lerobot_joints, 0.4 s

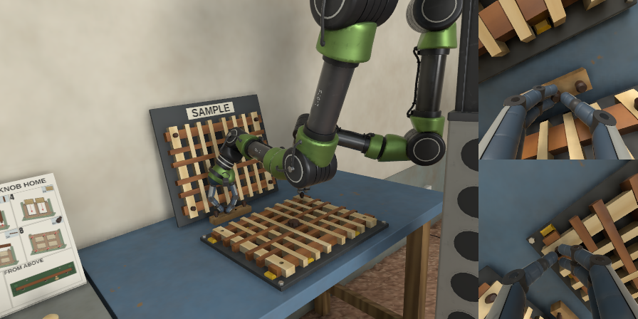R joints -30 -5 111 -36 -89 -118, 439 -93 69, 0 0 -100, -79 61 0, 0, tips 0 -10 145, 12 9 146, -12 7 147. L joints -16 16 82 -37 -83 -112, 590 144 42, 0 0 -100, 60 80 0, 6, tips 0 12 145, 12 -10 146, -12 -12 147. Torso joints 645. Base. Camera -251 863 494, 70 -67 -25, -70 -70 -8
{"right_j1.pos": -29.5, "right_j2.pos": -4.6, "right_j3.pos": 111.4, "right_j4.pos": -36.2, "right_j5.pos": -88.8, "right_j6.pos": -118.2, "right_grip.pos": 0, "right_thumb_x.pos": 0.0, "right_thumb_y.pos": -9.5, "right_thumb_z.pos": 145.0, "right_index_x.pos": 11.5, "right_index_y.pos": 8.5, "right_index_z.pos": 146.3, "right_middle_x.pos": -11.5, "right_middle_y.pos": 7.5, "right_middle_z.pos": 146.7, "left_j1.pos": -15.8, "left_j2.pos": 15.9, "left_j3.pos": 82.1, "left_j4.pos": -37.0, "left_j5.pos": -82.7, "left_j6.pos": -111.5, "left_grip.pos": 4, "left_thumb_x.pos": 0.0, "left_thumb_y.pos": 11.8, "left_thumb_z.pos": 145.2, "left_index_x.pos": 11.5, "left_index_y.pos": -9.6, "left_index_z.pos": 146.3, "left_middle_x.pos": -11.5, "left_middle_y.pos": -12.3, "left_middle_z.pos": 146.9, "t1.pos": 644.6, "forward.pos": 0.0, "left.pos": 0.0, "turn_left.pos": 0.0}

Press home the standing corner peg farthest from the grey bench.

{"right_j1.pos": -29.6, "right_j2.pos": -4.8, "right_j3.pos": 110.4, "right_j4.pos": -36.2, "right_j5.pos": -87.9, "right_j6.pos": -117.4, "right_grip.pos": 0, "right_thumb_x.pos": 0.0, "right_thumb_y.pos": 2.1, "right_thumb_z.pos": 140.8, "right_index_x.pos": 11.5, "right_index_y.pos": -1.8, "right_index_z.pos": 143.7, "right_middle_x.pos": -11.5, "right_middle_y.pos": -3.1, "right_middle_z.pos": 143.3, "left_j1.pos": -15.9, "left_j2.pos": 15.9, "left_j3.pos": 82.1, "left_j4.pos": -37.0, "left_j5.pos": -82.7, "left_j6.pos": -111.5, "left_grip.pos": 0, "left_thumb_x.pos": 0.0, "left_thumb_y.pos": 6.7, "left_thumb_z.pos": 143.3, "left_index_x.pos": 11.5, "left_index_y.pos": -7.1, "left_index_z.pos": 145.2, "left_middle_x.pos": -11.5, "left_middle_y.pos": -6.3, "left_middle_z.pos": 144.9, "t1.pos": 644.6, "forward.pos": 0.0, "left.pos": 0.0, "turn_left.pos": 0.0}
